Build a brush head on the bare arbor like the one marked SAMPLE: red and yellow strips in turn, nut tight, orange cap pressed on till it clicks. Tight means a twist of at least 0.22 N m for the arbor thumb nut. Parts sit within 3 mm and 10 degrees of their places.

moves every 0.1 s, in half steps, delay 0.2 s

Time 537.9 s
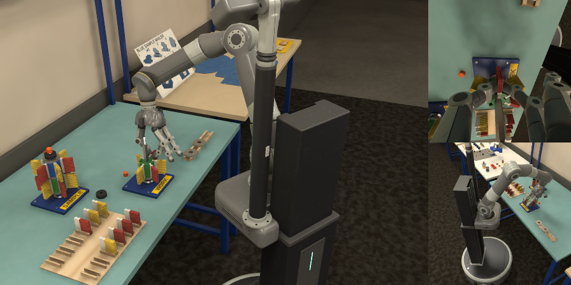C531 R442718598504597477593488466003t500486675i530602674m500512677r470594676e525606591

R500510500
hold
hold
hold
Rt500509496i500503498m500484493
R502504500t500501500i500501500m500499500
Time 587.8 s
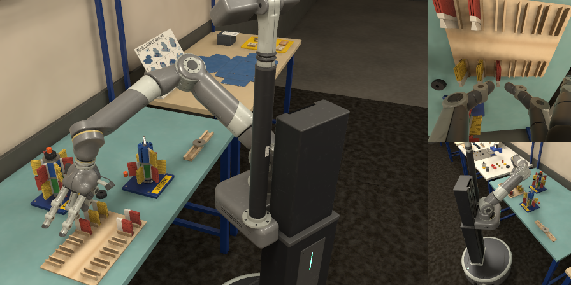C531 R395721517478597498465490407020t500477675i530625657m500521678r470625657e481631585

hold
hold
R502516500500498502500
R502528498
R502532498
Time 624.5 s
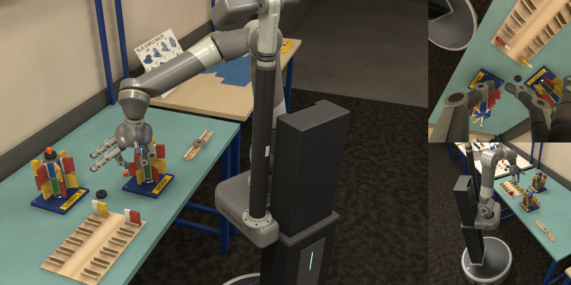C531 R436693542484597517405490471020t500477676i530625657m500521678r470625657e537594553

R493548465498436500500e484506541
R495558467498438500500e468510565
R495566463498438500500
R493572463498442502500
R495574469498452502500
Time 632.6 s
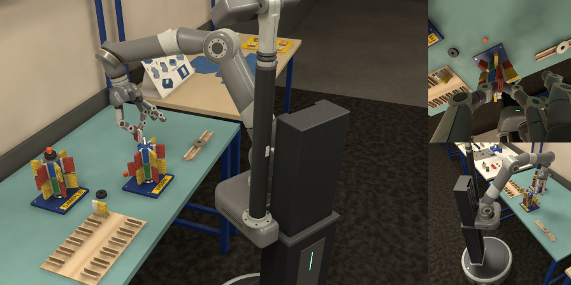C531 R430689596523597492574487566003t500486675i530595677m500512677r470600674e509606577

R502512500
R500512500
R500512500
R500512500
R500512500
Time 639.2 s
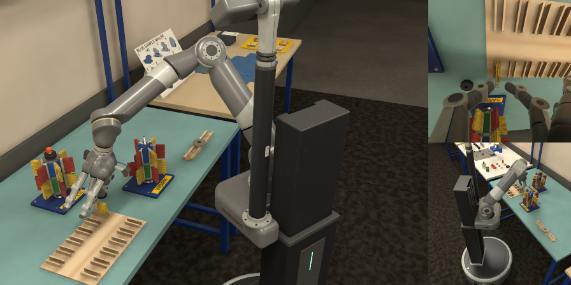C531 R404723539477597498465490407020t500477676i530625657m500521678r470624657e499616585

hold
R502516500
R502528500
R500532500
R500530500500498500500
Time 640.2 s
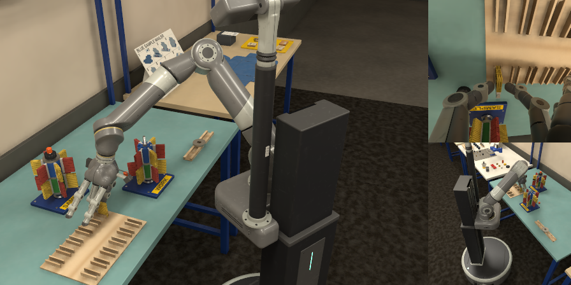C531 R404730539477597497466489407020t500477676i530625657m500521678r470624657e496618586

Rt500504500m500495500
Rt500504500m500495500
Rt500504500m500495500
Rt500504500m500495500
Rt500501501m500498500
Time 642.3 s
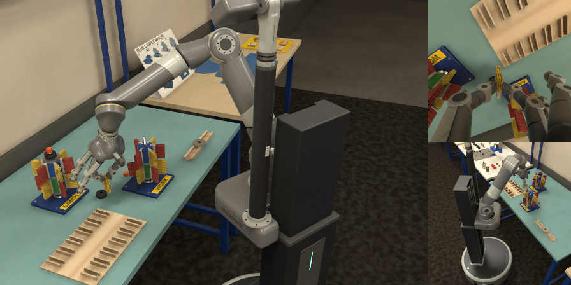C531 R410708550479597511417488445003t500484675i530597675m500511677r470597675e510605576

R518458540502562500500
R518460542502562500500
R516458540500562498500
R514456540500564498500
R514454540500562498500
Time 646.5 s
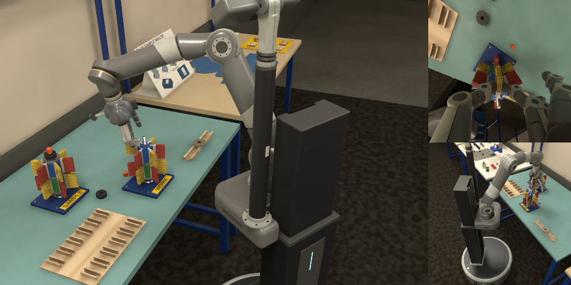C531 R427695585519597514481489598003t500484675i530595676m500511677r470595676e510605573

R500512500
R500512500
R500512500
R500512500t500520490m500471485
R502512500
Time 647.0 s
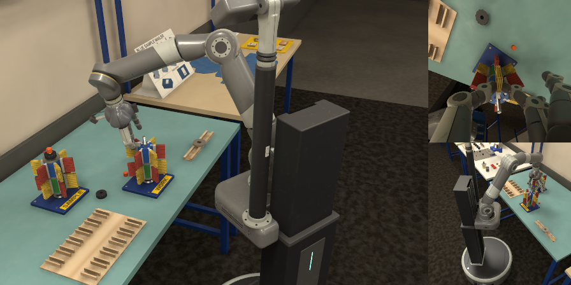C531 R427698585519597514481489598003t500484675i530595676m500511677r470595676e509605573

R502512500
R500512500498500502500
R500512500
R502510500500500500500
R502508500
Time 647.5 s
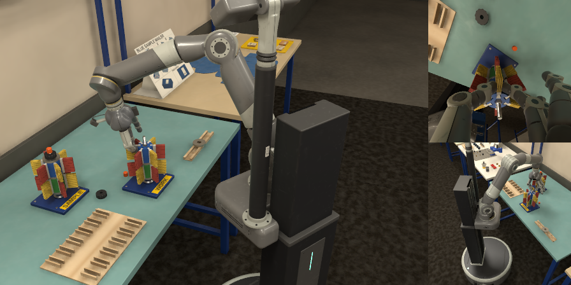C531 R427701585518597513481490598003t500485675i530595676m500511678r470595676e509606574

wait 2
R500504500t500515493m500477489
Rt500505498m500492497
Rt500499500m500501500
Rt500498500m500502500
Rt500497500m500503500
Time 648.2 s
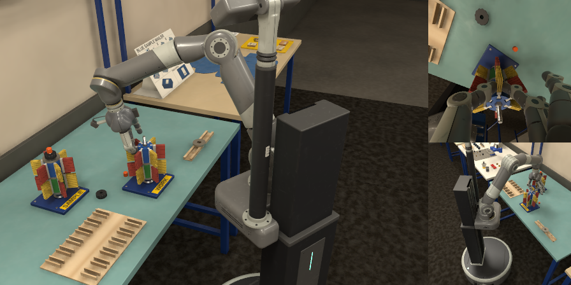C531 R427702585519597514481490598004t500484675i530595676m500512678r470595676e508606574

R500500500t500496500m500503500
R498482500t500487500i500514493m500514500r500514493
R496464502t500480501i500520489m500521500r500520489
R495446508500496500500t500474501i500520488m500526500r500522486
R500436516500492500500t500479500i500516489m500521500r500515489e514492499
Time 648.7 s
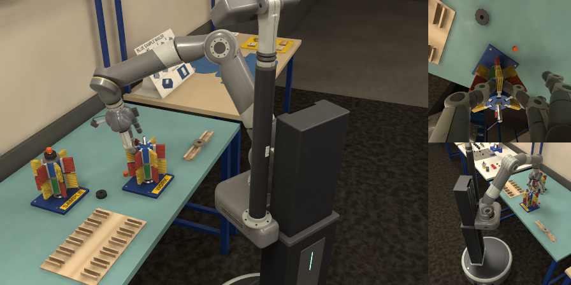C531 R426700585519597514481490598023t500475675i530602673m500522678r470602673e509605574

R515434534498484498500i500511491r500510492
R527438553498476498500i500507494r500506495
R540460562498472496500r500504497
R552488569498472496500i500502498
R563516576500470496500r500501499
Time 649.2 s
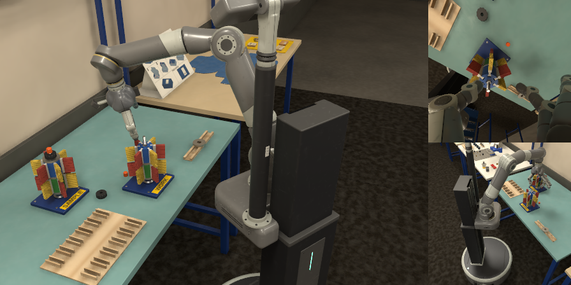C531 R430682594517597515467491594071t500452676i530623658m500546678r470623658e517602573

R571534579500468496500
R573544579498468496500
R571548579498470496500r500503497
R573550579500470498500
R573548577500468498500
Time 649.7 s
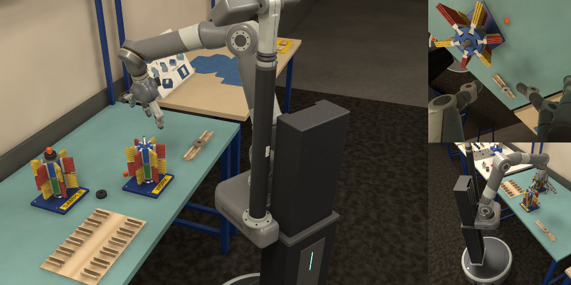C531 R448689616515597519440494579072t500451676i530624657m500546678r470622660e529598571

R571550577500468496500
R567556577500470496500
R563564574500474498500
R562570568502476498500
R558576566502476498500
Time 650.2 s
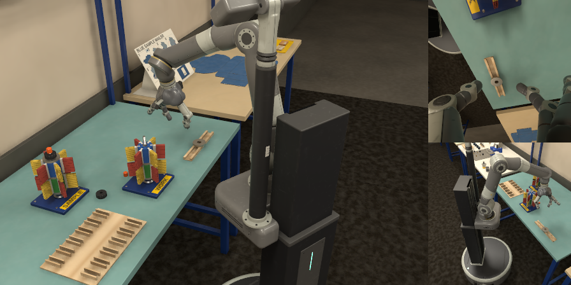C531 R468704638512597522418497558072t500451676i530624657m500546678r470622659e535597573

R552580561502478498500e510514547
R547580555502482500500e509516551
R540572544500486500500e504516545
R522558526500490500500
R509542511502496500500
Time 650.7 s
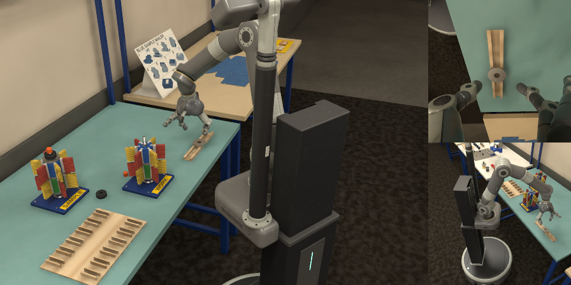C531 R482723654509597524409498541072t500451676i530624657m500546678r470622659e536600583

R502522502
hold
R500502500
hold
R500504500
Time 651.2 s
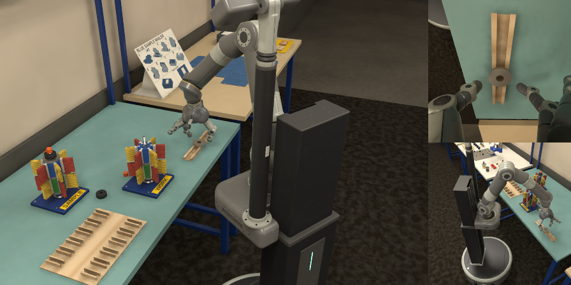C531 R485732657508597525407498537072t500451676i530624657m500546678r470622659e536603589

R496518500
R494532499
R496538500
R498534500
R500520500
hold
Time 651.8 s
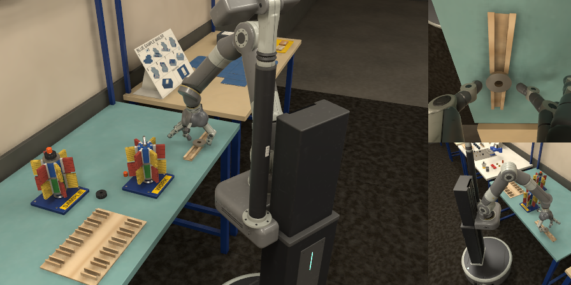C531 R484738657508597525407498537072t500451676i530624657m500546678r470622659e533605593

hold
Rt500504500m500496500r500502498
Rt500505500m500495500
Rt500505500m500495500
Rt500505500m500495500r500503497
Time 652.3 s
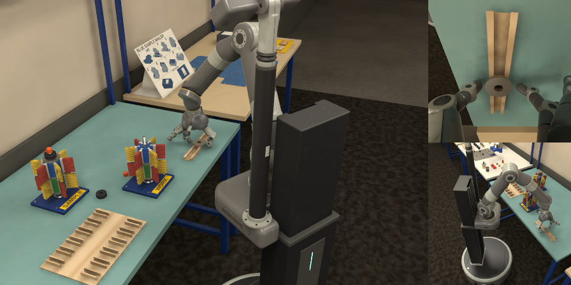C531 R484740657508596525407498537071t500452676i530624657m500546678r470622659e533605593

Rt500505500m500495500
Rt500505500m500495500
Rt500505500m500495500
Rt500500501m500499500
Rt500505499i500498502m500492498r500503497
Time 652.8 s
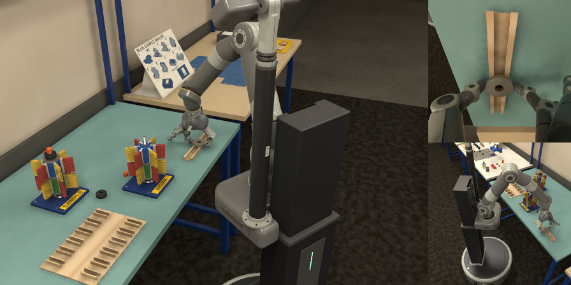C531 R484740657508597525407498537055t500459676i530624657m500538678r470621660e533605593

Rt500510498i500494505m500483496r500499501
R500500500t500515496i500493506m500477494r500495504
R500488498i500492506r500493506
R497470494t500516496i500492506m500477494r500492506
R484454476i500492506r500493505
R472444457i500492505
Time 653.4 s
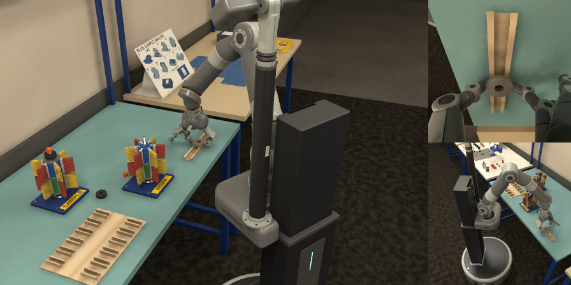C531 R484738657508597525407498537052t500460676i530616664m500536678r470615665e534604591

R462436440i500492505r500499501
R455430429i500492505
R451426425t500515497i500492505
R449428423i500492504
R449430423
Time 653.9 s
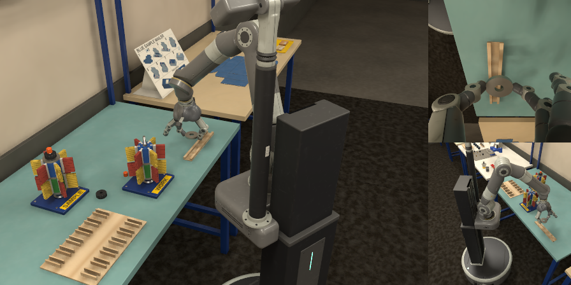C531 R475722644507596526407497537052t500461675i530605671m500536678r470607671e535599578

R449430423i500495502
R449430421
R447432421
R447434423
R445434420
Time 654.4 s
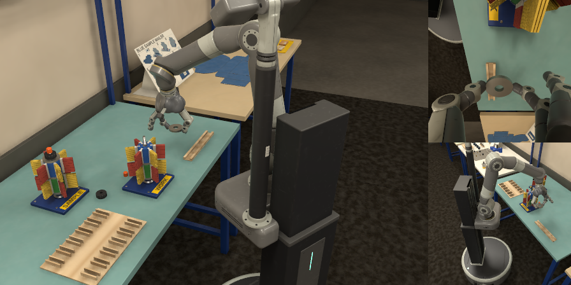C531 R461701622507596526407497537052t500461676i530596675m500536678r470608670e537595563

R446436418500498498500
R446444418
R447464423498500500500
R452486431
R465512446
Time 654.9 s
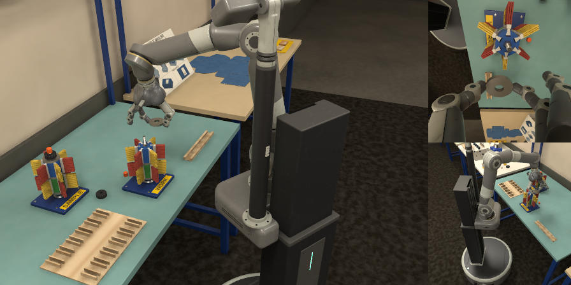C531 R447683600508596526407498536052t500461676i530596676m500536678r470608670e535594559

R477530464
R488534483
R496530496
R500518500
hold
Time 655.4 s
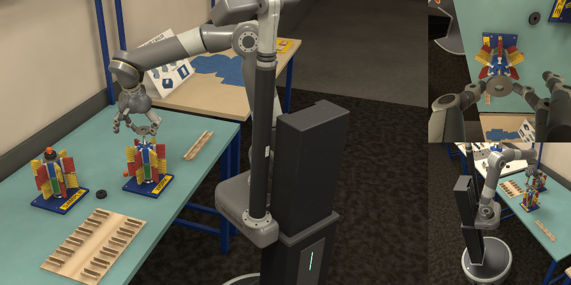C531 R438685587508596525407498536052t500461676i530596676m500536678r470608670e529596563

R502502500
hold
hold
hold
R500512500e499502508
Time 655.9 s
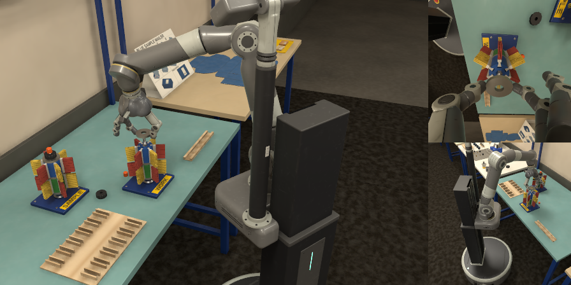C531 R438688587508597525407498536052t500461676i530596676m500536678r470608670e528596563

R500526498e497502512
R500536500
R500538500
R502532500
R500524500
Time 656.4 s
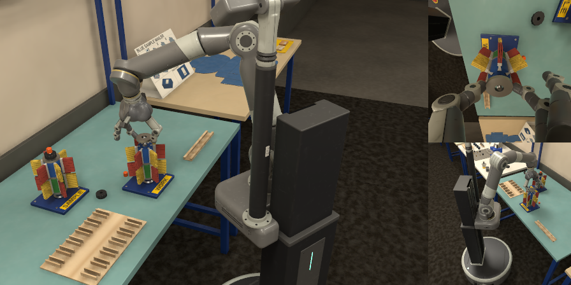C531 R438693586508596525407498536052t500461676i530596676m500536678r470608670e527597565

R500520498
R502518498
hold
hold
hold
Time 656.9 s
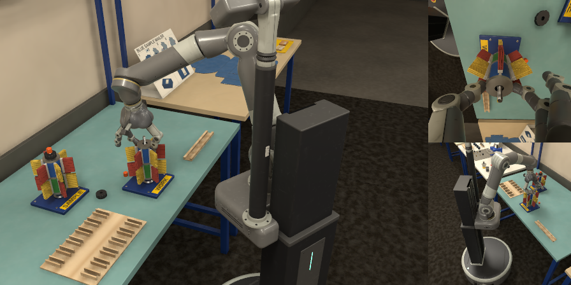C531 R438699586508596525407498536052t500461676i530596676m500536678r470608670e525598567

R500504500t500508499m500488498
Rt500499500m500499500
Rt500499500m500501500
Rt500497500m500502500
Rt500497500m500503500
R500498502t500495500i500508496m500506500r500505497
R500482500t500496500i500516491m500505500r500509494
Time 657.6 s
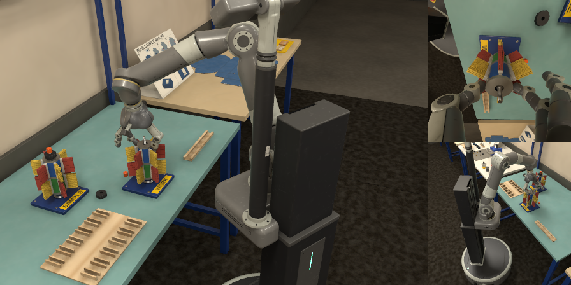C531 R438699586508596525407498536056t500458676i530596676m500538678r470608670e525598567

R498468498500498500500t500498500i500517490r500511491
R494470483498488500500i500516489r500510492
R489480465496476502500i500512491r500509493
R477488444494460501500i500509493
R469494427492448499500i500506495r500502498
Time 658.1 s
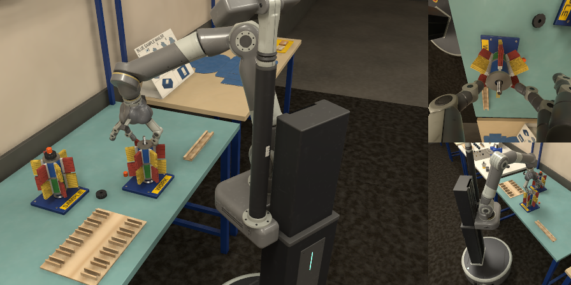C531 R437693584506597524405498530065t500455676i530615664m500543678r470621661e528596564

R457498426490444499500i500504497r500502498
R448502435488444499500i500503498r500503497
R440508458490448497500
R431514481490454497500e445530553
R435530488490454497500r500504496e441536555
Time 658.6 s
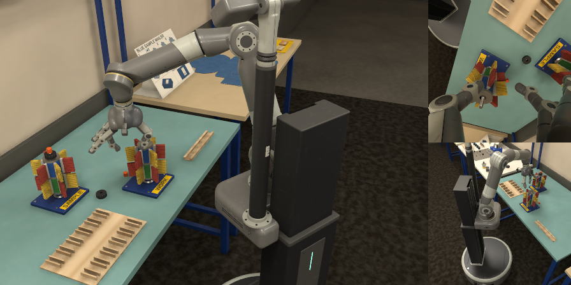C531 R427691567497598517401499485065t500455676i530624657m500543678r470622660e524598565

R445548487492450497500e441538549
R449568483492446495500
R451588489490442495500
R449600509492444495500
R449600525495450493500
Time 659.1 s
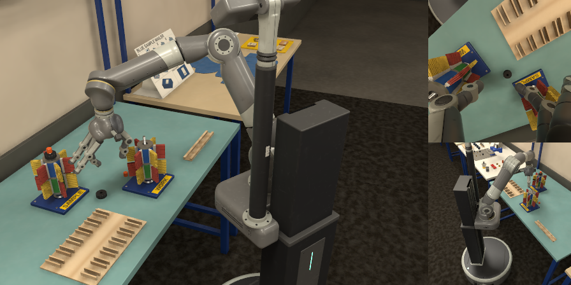C531 R411702561496600507420501440065t500455676i530625657m500543678r470622659e507608579

R455594530496460496500
R463586531496470498500
R480564522498482500500
R493544511
R498522502
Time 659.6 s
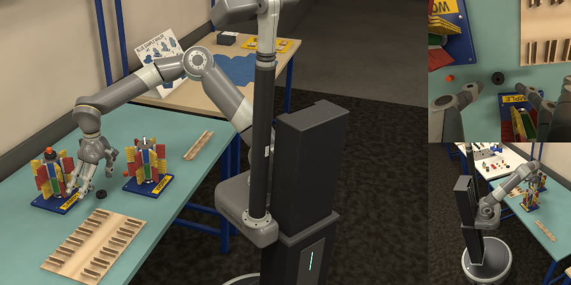C531 R398728566501600500453500412065t500455676i530625657m500543678r470622659e488627590

hold
R502502502500500500500
hold
hold
R500516498t500504500m500496500r500503497
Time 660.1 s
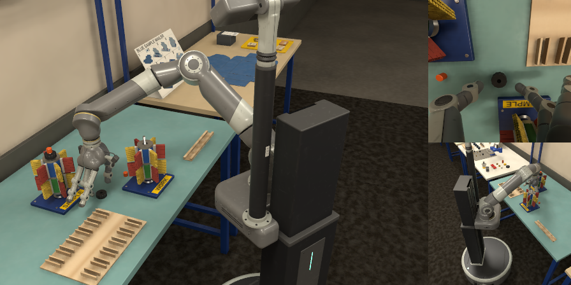C531 R397733568500600500456500410065t500455676i530625657m500543678r470622659e486630591

R500532498t500505500m500495500e493514507
R500536500t500505500m500495500e493516509
R500532502t500505500m500495500r500503497e493512505
R500520500t500502500e496504502
Rt500507499i500497503m500489498r500501499e500500502
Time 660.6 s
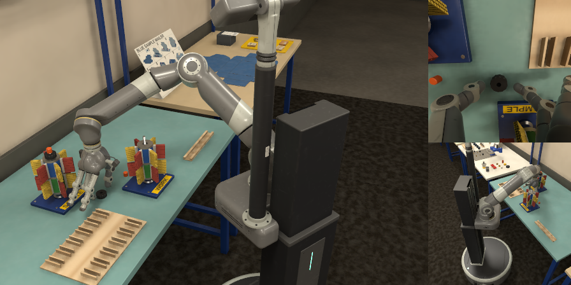C531 R397739568501600500456500410058t500458676i530625657m500539678r470621660e485633592

Rt500502500i500499500m500497500r500504497
Rt500507499i500498502m500490498r500502499
Rt500503501i500502498m500498501r500504496
Rt500504501m500497501
Rt500504500m500497501
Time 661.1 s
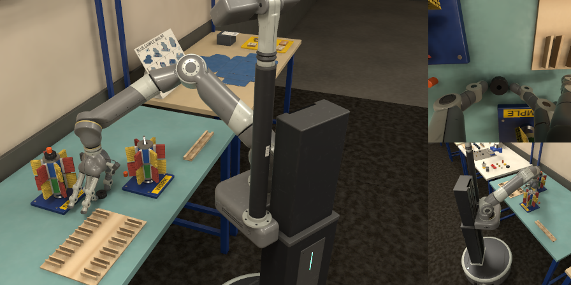C531 R397741568500600500456500410044t500464675i530623659m500531677r470622659e484634593

Rt500505500m500496500
Rt500501500m500499500
Rt500507498i500502498m500490497r500503497
Rt500513496i500498502m500480493r500499501
Rt500518494i500494505m500473490r500495504
R500500500i500492506m500475490r500493505
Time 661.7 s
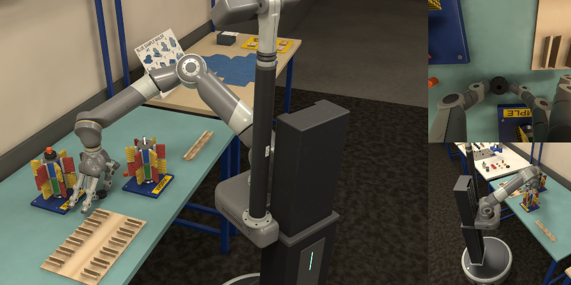C531 R397741568500600500456500410036t500468676i530621660m500527678r470620661e484634593

R502486500i500492506m500474490r500493505
R502470500500498500500t500517495i500494505r500492505
R510450503500490500500i500493504r500492505
R519436508500482500500i500496503r500492505
R531418511500474500500r500492505
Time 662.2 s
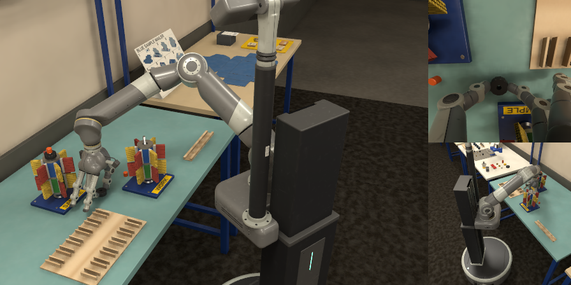C531 R397737568500600500456500410033t500469675i530612668m500526677r470611668e485632592

R539406516500468500500
R541402516500464498500e560452498
R544402518500462498500e558458498
R548404521500462498500
R552406521500464498500
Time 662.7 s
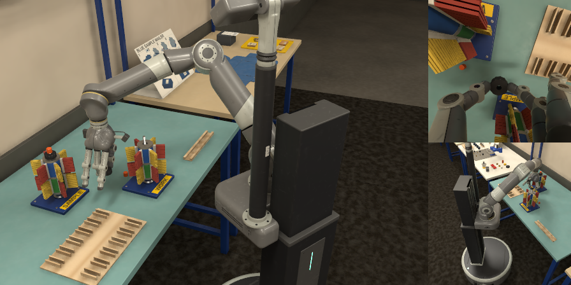C531 R405714571500600500481500402033t500469675i530607671m500526677r470600674e499619592

R558412526500466496500
R563420530500466496500
R569428535500466498500
R571438535500468498500e572468479
R565462532500472496500
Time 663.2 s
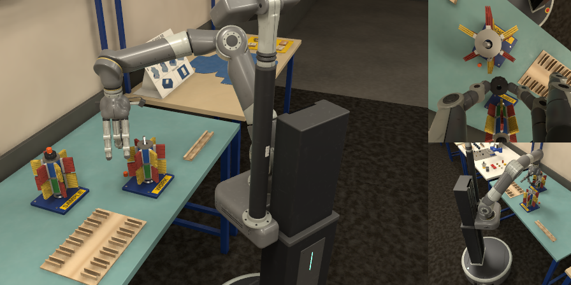C531 R420688578500600500517500401033t500469675i530608671m500526677r470600675e518607588

R555488529500476496500
R540510522500482498500
R527526515500488498500
R513532507500494498500
R504530502
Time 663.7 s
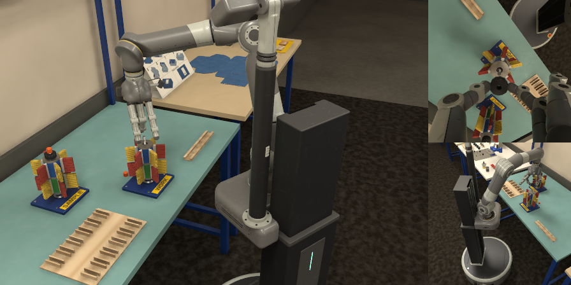C531 R437680586500600500541500409033t500469675i530608671m500526677r470600675e535600583

R502518500
hold
hold
hold
R500504500
R498508498
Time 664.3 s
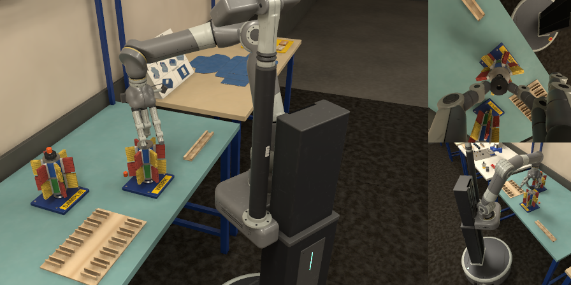C531 R438685587501600500544500410033t500469675i530608671m500526677r470600675e536601584

R498510498
R500510500
R502510502
R500512500
R500512500
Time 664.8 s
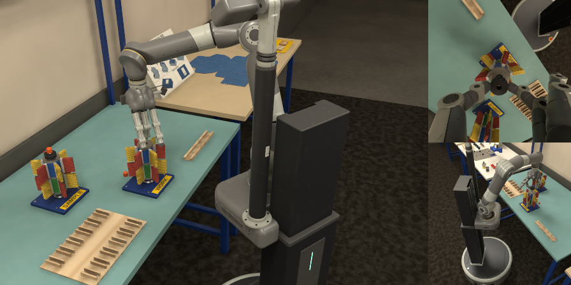C531 R438687587501600500543500410033t500469675i530608671m500526677r470600675e535601585

R500512500
R500512500
R500512500
R500512500
R500512500
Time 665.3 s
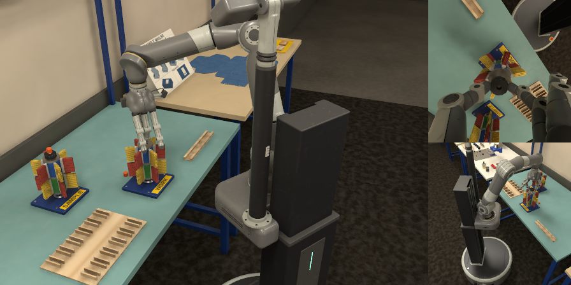C531 R438690587501600500543500410033t500469675i530608671m500526677r470600675e535602586

R500512502
R500512502
R500510500
R500510502
R500510502
